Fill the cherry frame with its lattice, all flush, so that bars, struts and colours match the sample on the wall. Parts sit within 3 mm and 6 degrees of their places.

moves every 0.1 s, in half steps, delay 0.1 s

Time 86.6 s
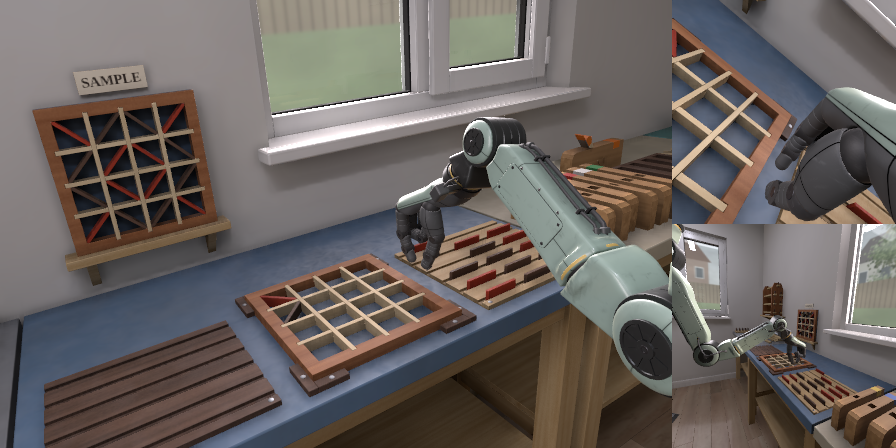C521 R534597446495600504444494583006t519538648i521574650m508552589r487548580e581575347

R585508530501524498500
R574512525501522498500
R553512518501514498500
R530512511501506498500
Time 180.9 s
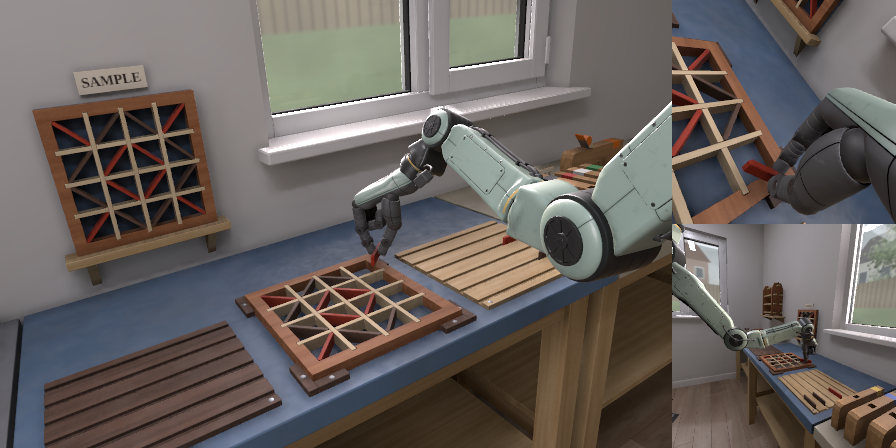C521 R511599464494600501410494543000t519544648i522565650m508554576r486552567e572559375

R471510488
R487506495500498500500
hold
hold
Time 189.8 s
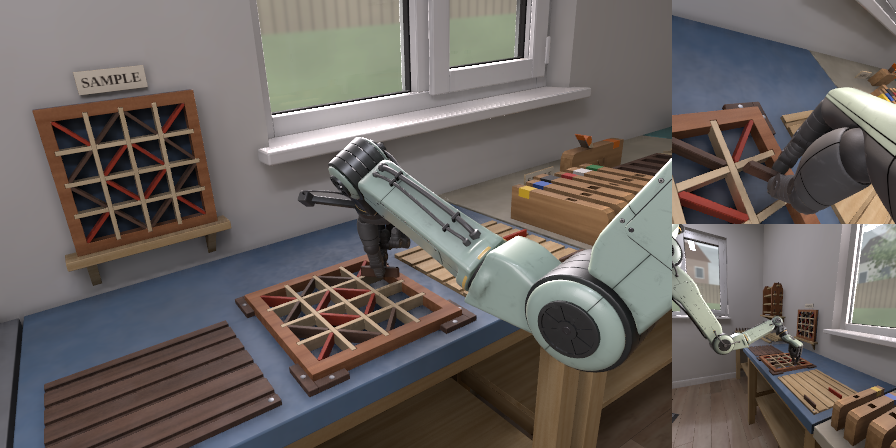C521 R514600447501600506539494592000t519544648i522565651m508554576r487551568e560568352

hold
hold
R499504502496502494500
R499506502492506488500
R497506503495504487500
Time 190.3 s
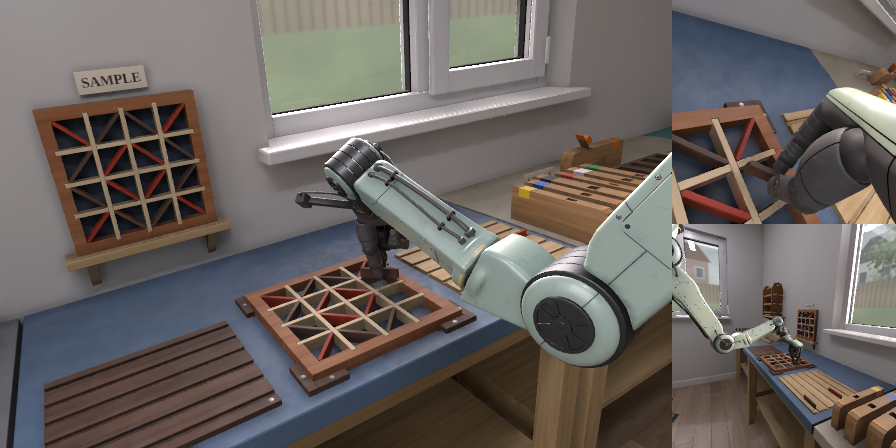C521 R514601448504600504540495592000t519544648i522565651m508554576r487551568e559568353

R495506502498500490500
R496504500
R495502502500500500500
R497502501502500505500
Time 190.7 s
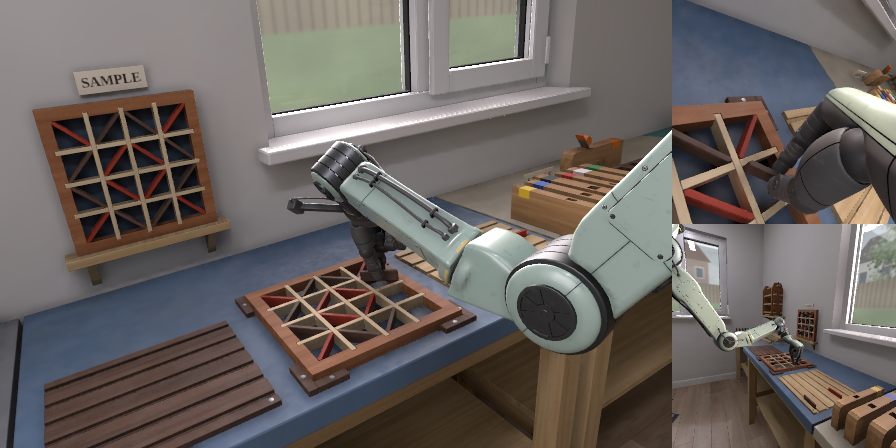C521 R513602448510600502540495591000t519544648i522565651m508554576r487551568e555565355

R501506498502500510500
R505512498503500512500
R505518498503500512500
R505520498501500509500
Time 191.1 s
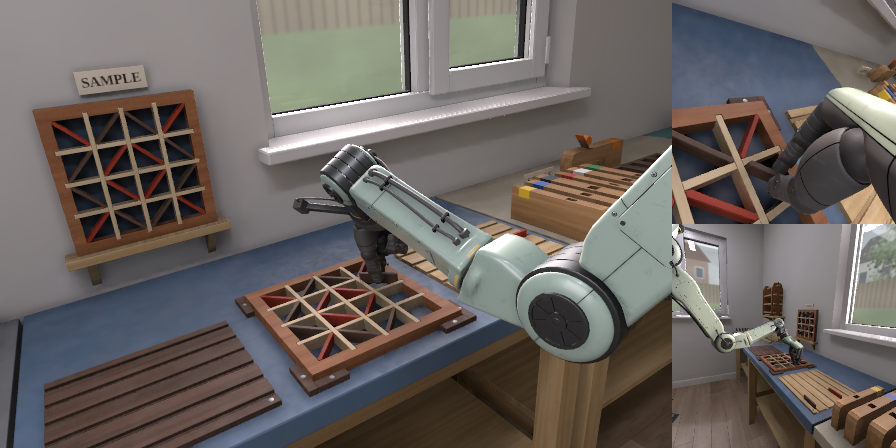C521 R513604448503600504541496591000t519544648i522565651m508554576r487551568e558567353

R502518501
hold
hold
hold
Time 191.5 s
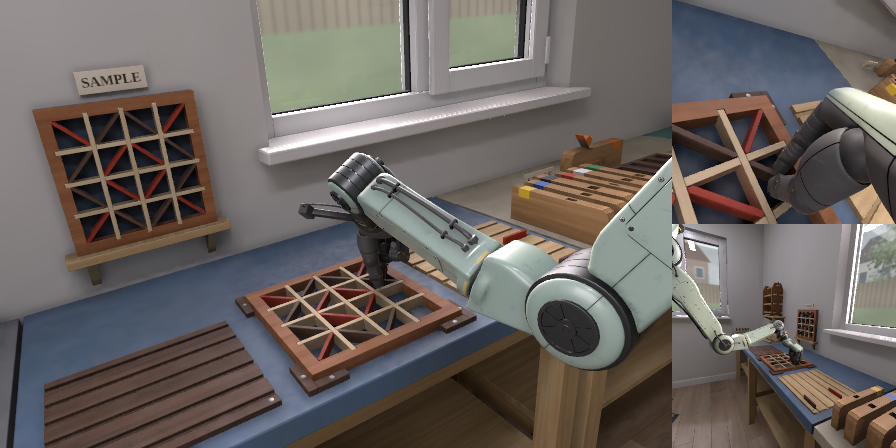C521 R513607448500600504541497591000t519544648i522565651m508554576r487551568e560568352

Rt503509497i502490496
Rt501503499i501497499
Rt499500500i500501500
Rt500499500
Rt500499500i500501500
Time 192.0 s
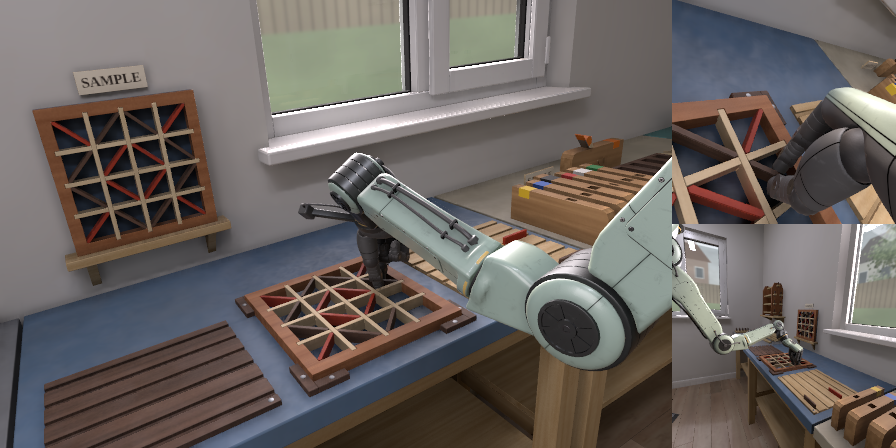C521 R513607448500600504541497591000t519543648i522566651m508554576r487551568e560568352

Rt500499500
Rt500497500i499503500
R500498500t500493500i498508499m500499503r500499503
R500492500t501495500m500500505r500498507
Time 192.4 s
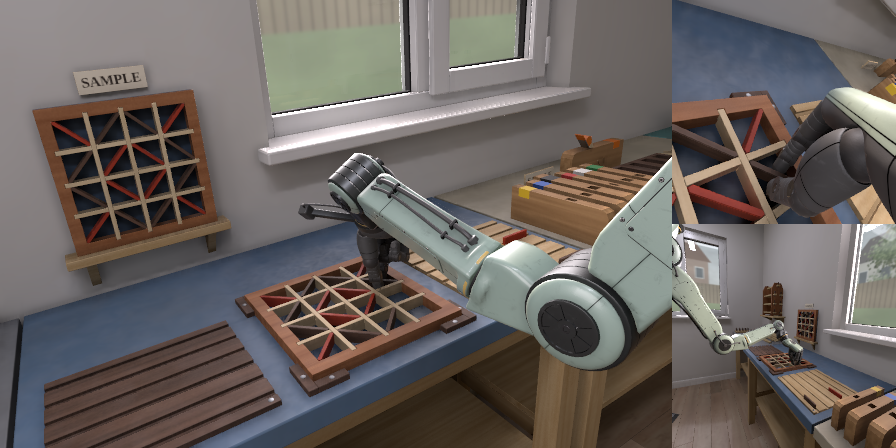C521 R513607448500600504541497591001t519541649i522568651m508554576r487551568e560568352

R500484500t500498500i499505500m500497507r500497508
R500476500m500499508r500498508
R504470500t500502500m500501505
R525472502500492500500i500499500m500501505r500500503
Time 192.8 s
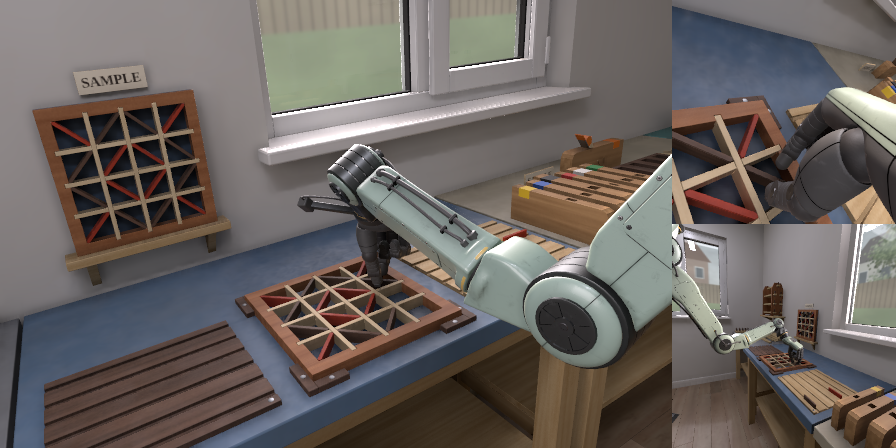C521 R513603448500600504541497591007t519537649i521575650m508551584r487548577e559568353

R554476506500482500500
R583482509500476500500m500500503r500500501
R601486512500474500500m500500502
R609490514500472500500
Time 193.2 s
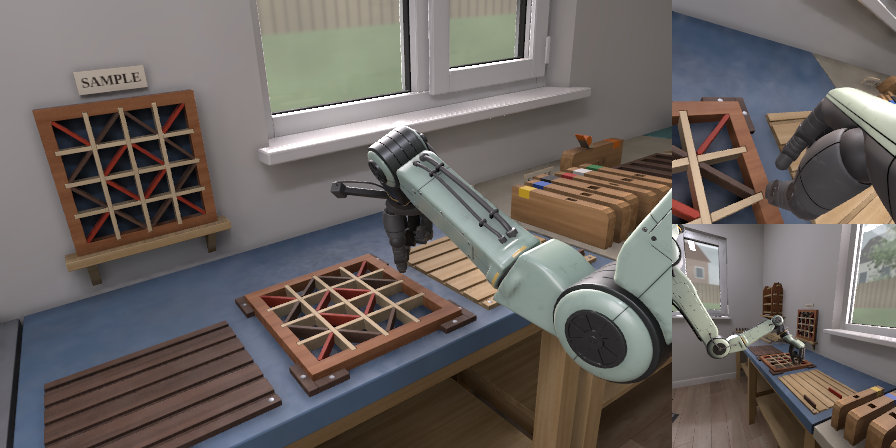C521 R527598449499600504527497596005t519539649i521574650m508552588r487548579e567571350

R610492512502472501500
R608496511502474501500
R608498511501474498500
R610498512501474498500
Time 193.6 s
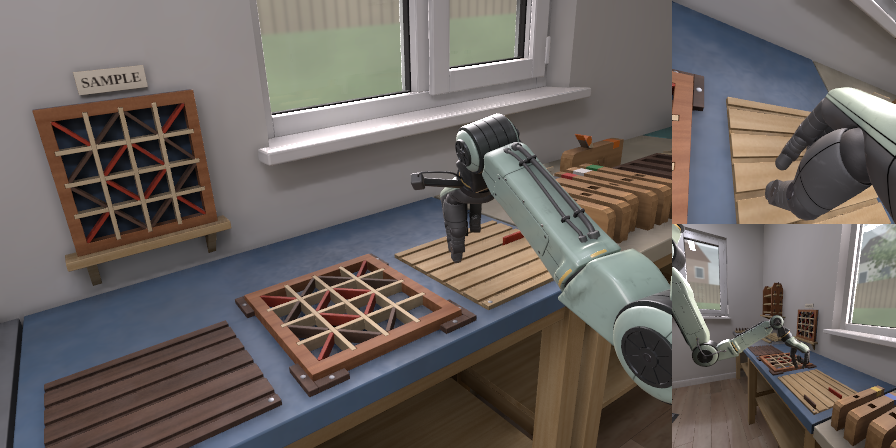C521 R552597452498600504506496600005t519539649i521574650m508552589r487548579e580576345

R609500514500474500500
R609500514500474500500
R610502512501472498500
R608504511501472498500
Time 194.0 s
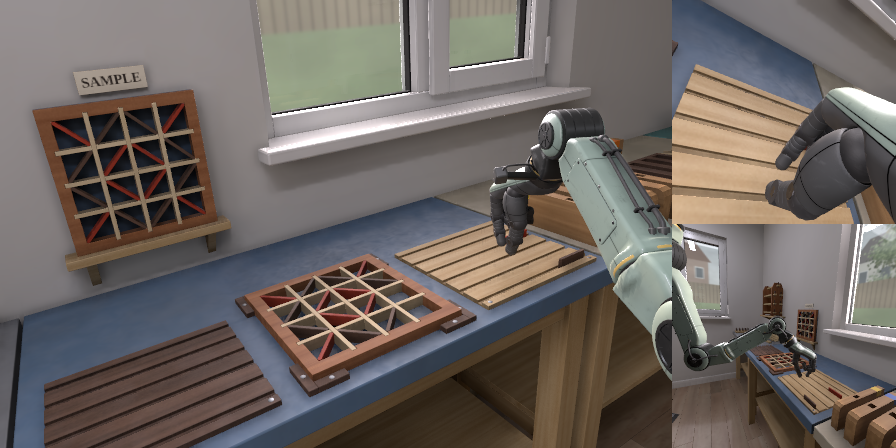C521 R576597454497600504485496599005t519539649i521574650m508552589r487548579e589576345

R607508513500474500500
R599510512498476499500
R587512511498478499500
R562512507501486498500
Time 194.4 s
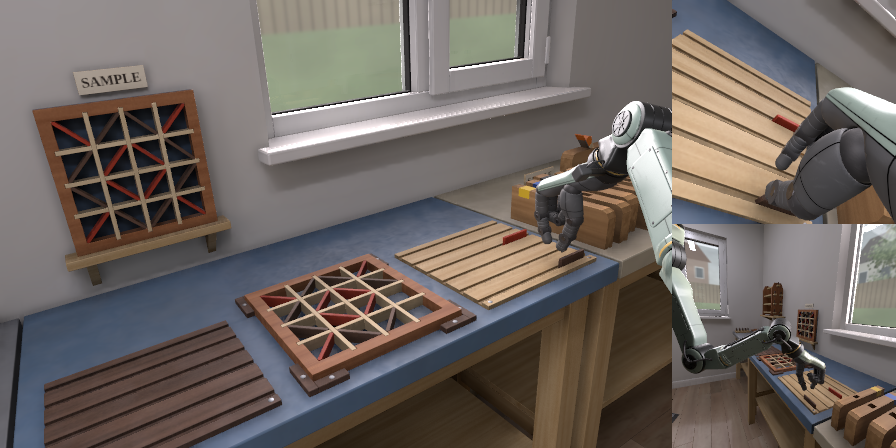C521 R599598457496600503466496594005t519539649i521574650m508552589r487548579e598575350

R535512504501494498500
R515508500
hold
hold
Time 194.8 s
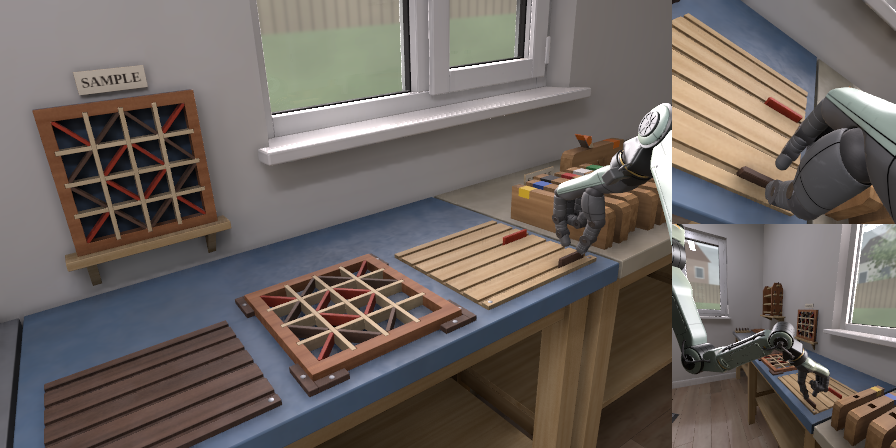C521 R606601458497600503461496592005t519539649i521574650m508552589r487548579e602573352

R497500501500500500500
R498502499
R501512498502500501500
R503524499504500502500t500501500i500497500
R501526498t500505500i501494500
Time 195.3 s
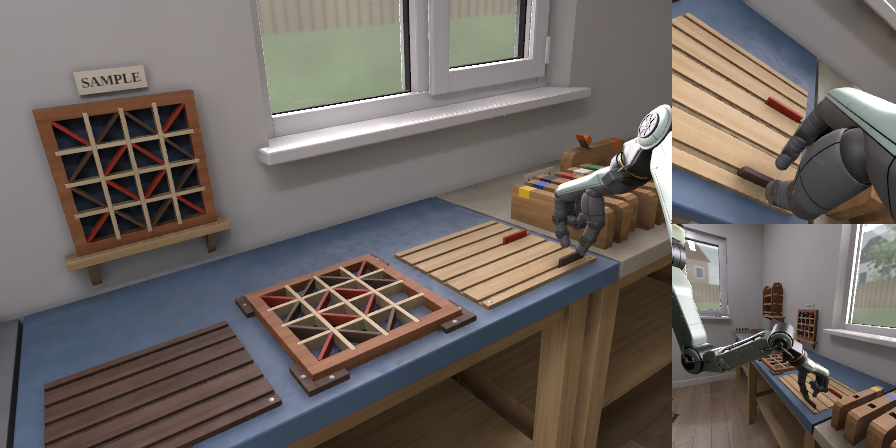C521 R606602458497600503461496592005t519539649i521574650m508552589r487548579e602573351

R500520500i501494500
R500510500t500505500i501494500
Rt500504500i501494500
Rt500505500i500494500
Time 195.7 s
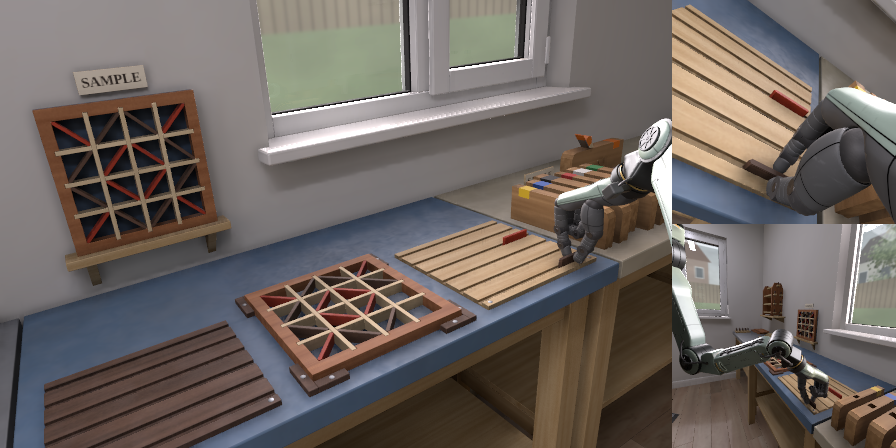C521 R606606457496600504461494592000t519543649i522568651m508552589r487548579e602574350

R500500500t500503499i500496498
R500492500t501508497i502491496m500500497r500500498
R500482500t501513495i502488495m500499496r500500496
R500468500t502515495i502490496
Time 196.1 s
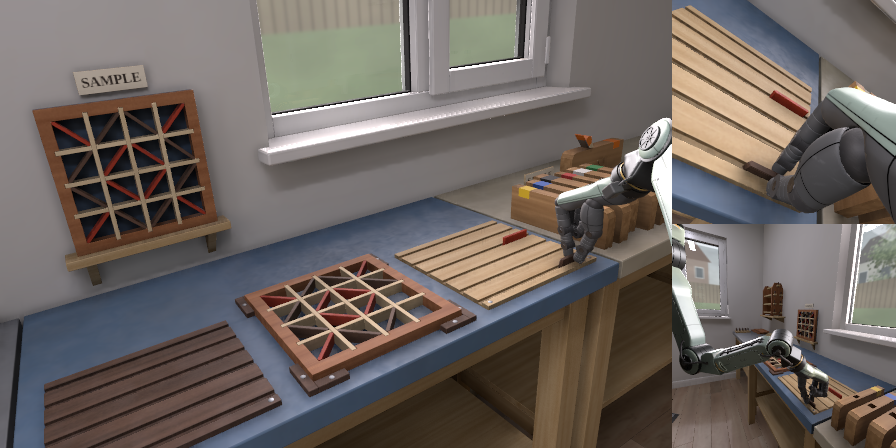C521 R606605458496600504461494592000t519542649i523563650m508552588r487548578e602574350

R496462498500498500500i501492496m500500496r500500496
R476468494500490500500t502515495i501493496m500500496r500500497
R451480488500482500500m500500496r500500497
R423488481500478500500t502515495i502491495m500500496r500501497
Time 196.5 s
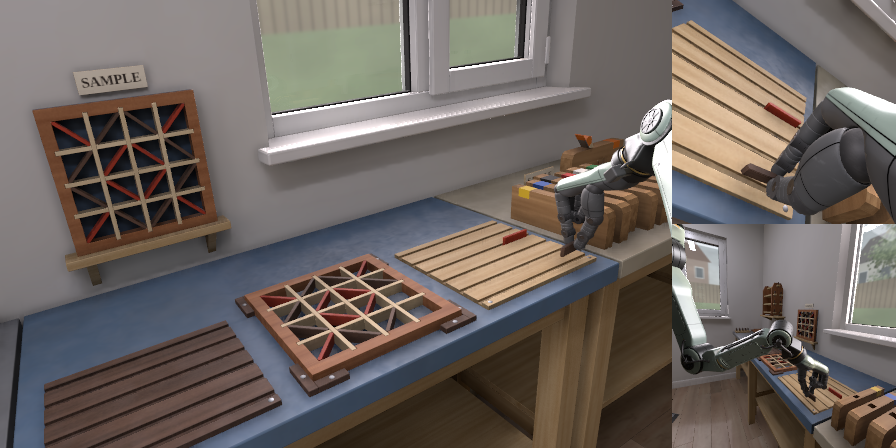C521 R604598457496600505458494591000t519543649i522563651m508552583r487548574e602573352

R406494476500476500500t502512496i502488495m500500496r500501497
R399496472499474502500
R398496474499474502500t502510497m500501497r500501497
R400498475499474502500
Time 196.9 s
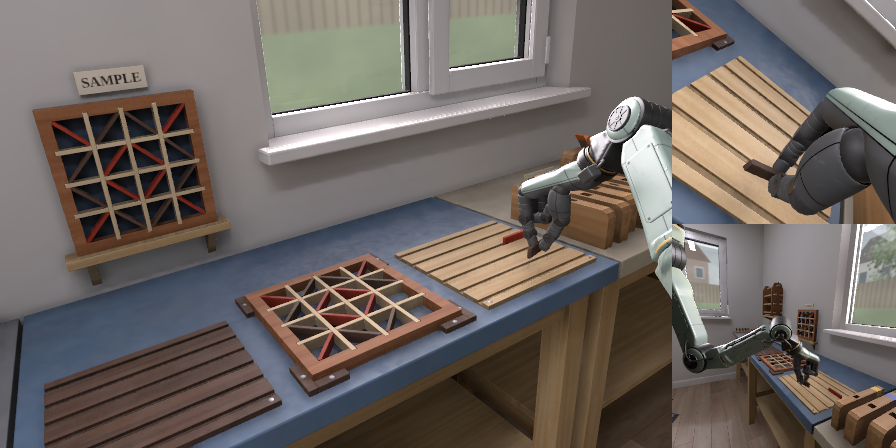C521 R585596452495600504442494581000t519545648i522566650m508552579r487549571e597575350

R400502475499474502500
R398502474499474502500m500501499r500502499
R398502474500476500500
R400504475500476500500
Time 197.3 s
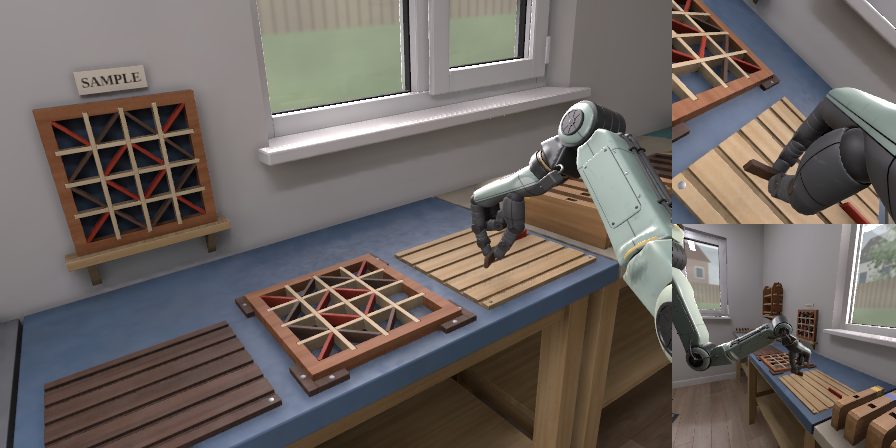C521 R559596446495600502426495567000t519545648i522566650m508553576r487551568e590575349

R400504475499474502500
R400506475499474502500
R401508473501474503500
R406508476501476503500
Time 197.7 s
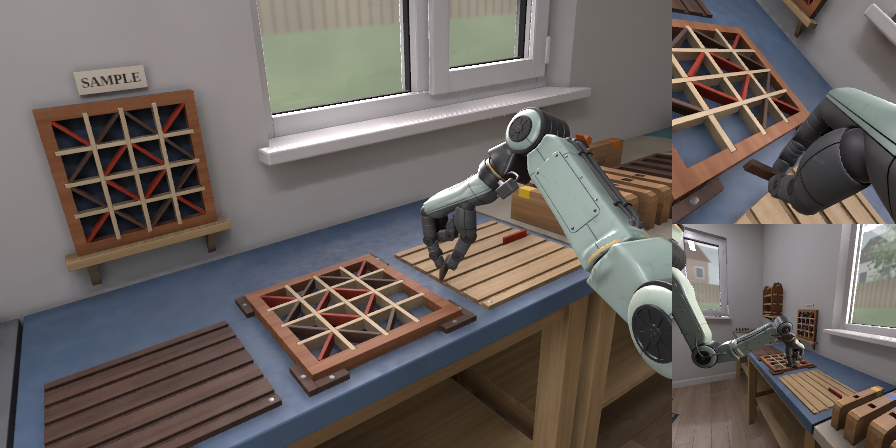C521 R540597441495600501415495553000t519545648i522566650m508554576r487552568e585574350

R420510479499480502500
R445512487499486502500
R468510493
R486506496499498502500
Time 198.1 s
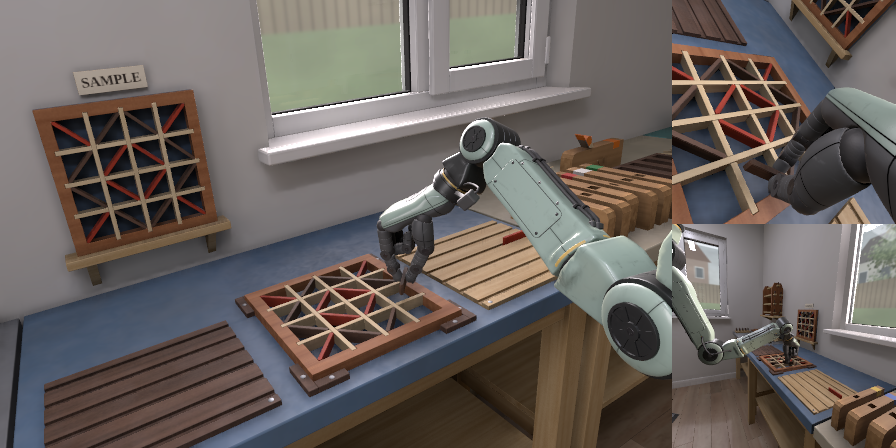C521 R522600436495600500408495539000t519545648i522566650m508554576r487552568e580573352

hold
hold
hold
R500502500507502494500
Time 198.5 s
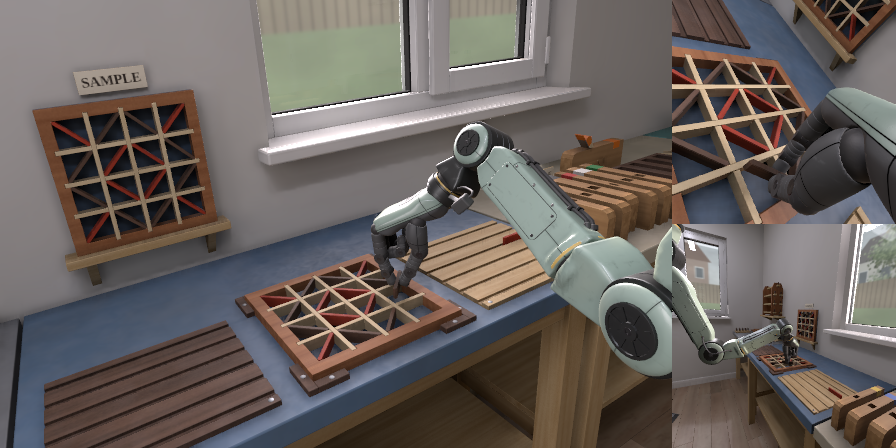C521 R520601436494600500408494538000t519545648i522566650m508554576r487552568e579573352

R498504499512502488500
R497506497511502489500
R500508496509500493500
R500506494505500498500
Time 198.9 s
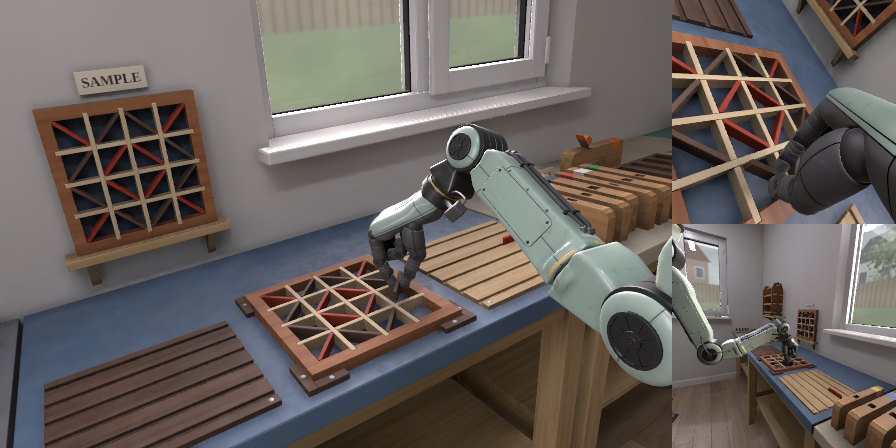C521 R520602436501600507408498539000t519545648i522566650m508554576r487552568e579574349

R499502493
R499502497495500502500
R499506502490500502500
R502512505488500503500
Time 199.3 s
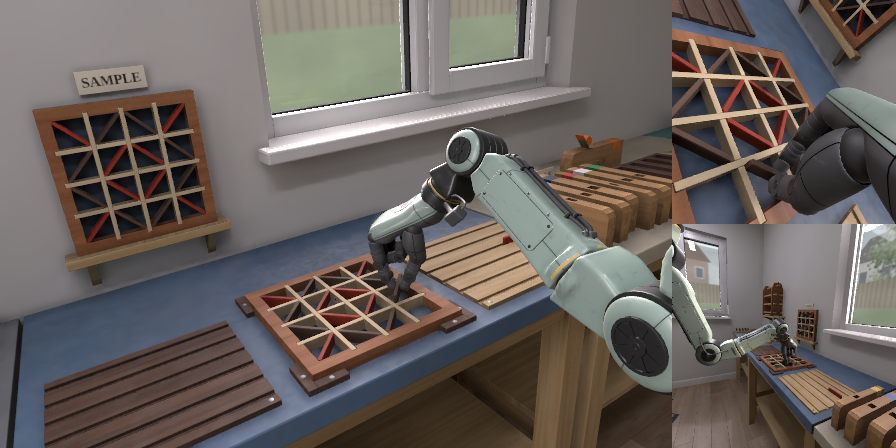C521 R520603435500600506408498539000t519545648i522566650m508554576r487552568e579574348

R502518505488500503500
R501520503493500501500
R500516500497500501500
R500508500
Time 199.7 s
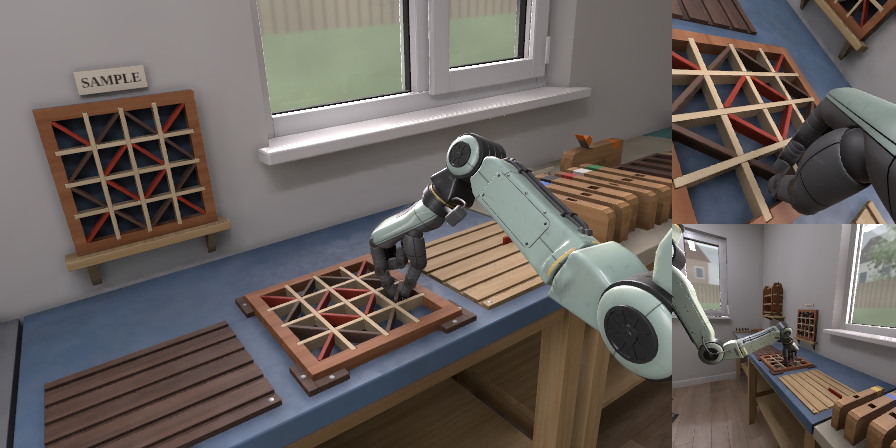C521 R520606436499600499408499539000t519545648i522566650m508554576r487552568e579573351

hold
hold
Rt502508498i501490497
Rt501503499i501497499
Rt500499500i500501500
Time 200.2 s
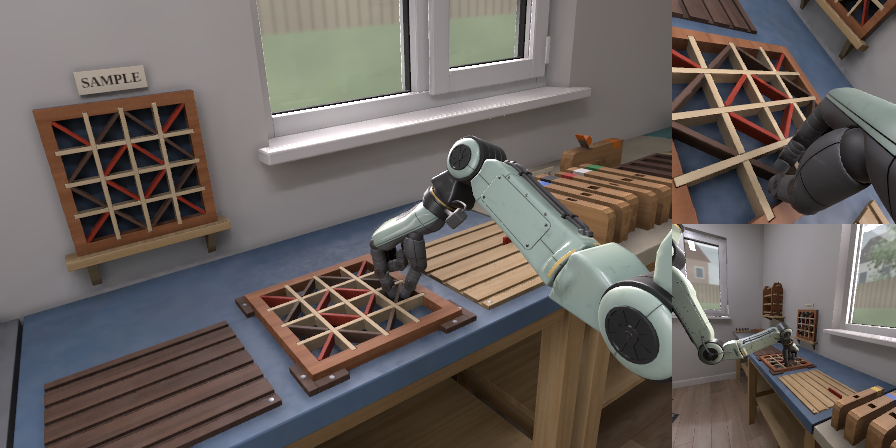C521 R520607436498600499408499539000t519545648i522566650m508554576r487552568e579573351

hold
Rt500499500i500501500
Rt500499500
Rt500497500i499503500
R500498500t500496500i499504500
